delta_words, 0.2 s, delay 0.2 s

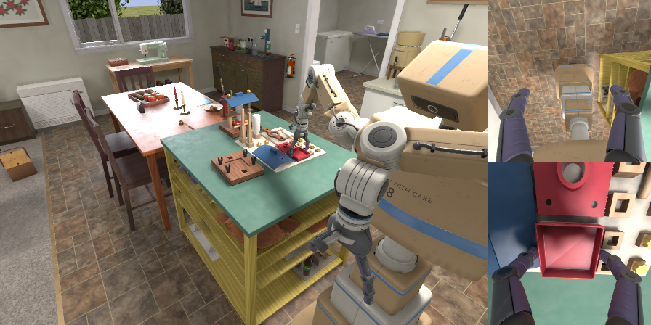R 289 736 1266, 0 100 0, 84 0 54, 94, tips 0 -57 146, 0 54 147. L 196 504 360, 0 100 0, -53 0 85, 126, tips 0 75 146, 0 -74 147. Base. Camera 768, -1 53 85, 100 2 0

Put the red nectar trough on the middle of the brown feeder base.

R up 4 close 19t500511501i500483500 L right 0
